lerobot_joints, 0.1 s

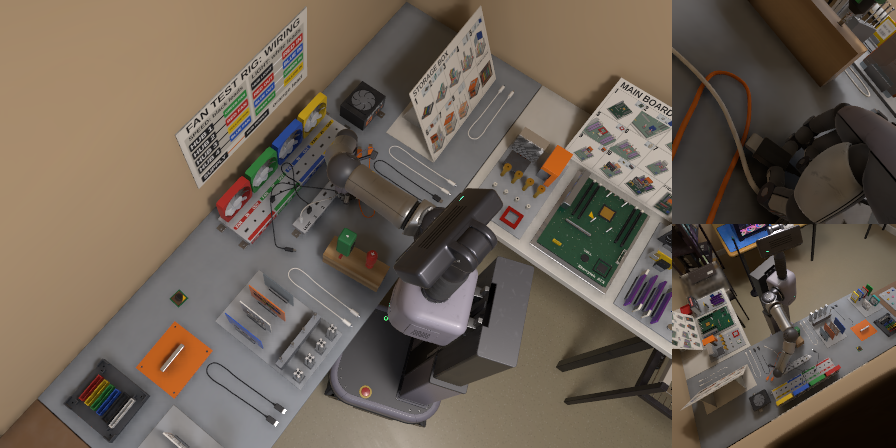R joints 90 17 -41 76 -113 82 9, 325 -361 803, -19 2 -98, -4 100 3, 2, tips 15 29 90, 15 51 90, 5 37 58, -8 34 52. Torso joints 826. Base. Camera 221 376 2443, 7 -36 -93, -95 -30 5
{"j1.pos": 90.5, "j2.pos": 16.6, "j3.pos": -41.2, "j4.pos": 76.3, "j5.pos": -113.5, "j6.pos": 82.5, "j7.pos": 9.0, "grip.pos": 2, "thumb_x.pos": 14.8, "thumb_y.pos": 29.1, "thumb_z.pos": 90.0, "index_x.pos": 15.4, "index_y.pos": 50.6, "index_z.pos": 89.8, "middle_x.pos": 5.4, "middle_y.pos": 36.6, "middle_z.pos": 57.9, "ring_x.pos": -8.3, "ring_y.pos": 34.3, "ring_z.pos": 52.2, "t1.pos": 826.1, "forward.pos": 0.0, "left.pos": 0.0, "turn_left.pos": 0.0}

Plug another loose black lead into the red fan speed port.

{"j1.pos": 90.4, "j2.pos": 16.7, "j3.pos": -41.2, "j4.pos": 76.2, "j5.pos": -113.5, "j6.pos": 82.5, "j7.pos": 9.1, "grip.pos": 0, "thumb_x.pos": 19.6, "thumb_y.pos": 58.7, "thumb_z.pos": 64.0, "index_x.pos": 22.5, "index_y.pos": 22.8, "index_z.pos": 65.7, "middle_x.pos": 5.4, "middle_y.pos": 36.6, "middle_z.pos": 55.8, "ring_x.pos": -8.3, "ring_y.pos": 34.2, "ring_z.pos": 50.9, "t1.pos": 826.0, "forward.pos": 0.0, "left.pos": -0.1, "turn_left.pos": 0.0}
